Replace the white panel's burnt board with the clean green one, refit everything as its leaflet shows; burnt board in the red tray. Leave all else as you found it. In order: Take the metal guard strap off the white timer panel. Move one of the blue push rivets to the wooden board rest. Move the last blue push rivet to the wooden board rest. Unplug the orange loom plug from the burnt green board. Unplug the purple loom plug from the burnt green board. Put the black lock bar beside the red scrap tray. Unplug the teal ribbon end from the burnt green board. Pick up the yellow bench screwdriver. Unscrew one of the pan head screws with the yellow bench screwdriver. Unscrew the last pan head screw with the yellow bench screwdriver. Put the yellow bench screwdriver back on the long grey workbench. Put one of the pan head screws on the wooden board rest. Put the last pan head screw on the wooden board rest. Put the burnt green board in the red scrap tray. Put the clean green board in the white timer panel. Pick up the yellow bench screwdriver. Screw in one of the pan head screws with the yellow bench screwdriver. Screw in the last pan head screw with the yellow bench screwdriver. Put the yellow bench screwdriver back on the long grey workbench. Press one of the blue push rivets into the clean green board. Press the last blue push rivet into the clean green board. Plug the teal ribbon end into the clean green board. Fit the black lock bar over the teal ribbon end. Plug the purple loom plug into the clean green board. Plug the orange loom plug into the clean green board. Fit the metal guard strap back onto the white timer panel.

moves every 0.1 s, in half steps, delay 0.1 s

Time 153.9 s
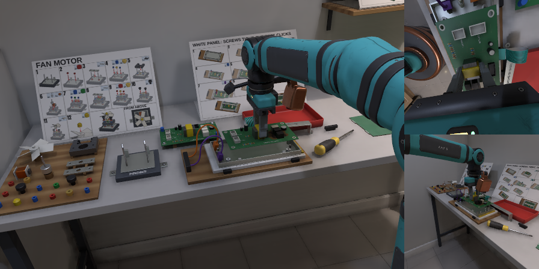C530 R534619457500600500483500598035

R577476613
R582494624
R583498626
R583502626502502499500
R572520625
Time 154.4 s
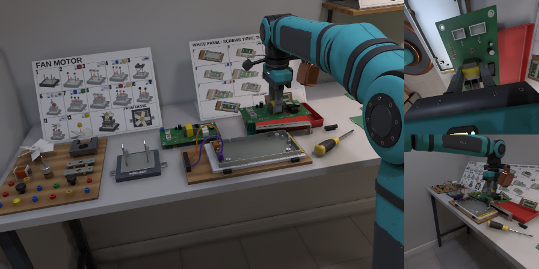C530 R549612480500600499482501598035

R554548620
R534568602
R517570578
R506552548
R501526525
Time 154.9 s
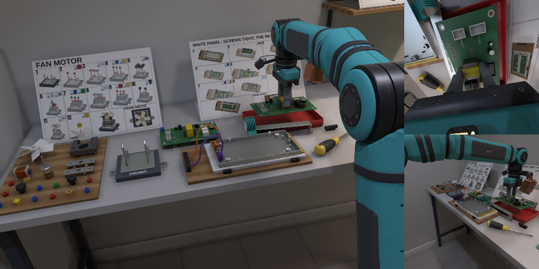C530 R560622504500600499483501599035

hold
R500498500
hold
hold
R501516498
R501536496
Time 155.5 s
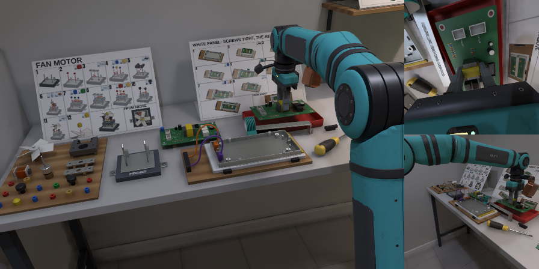C530 R560626507500600500483500599035

R501550496500498500500
R501550496
R501538498
R501528498
R501514498
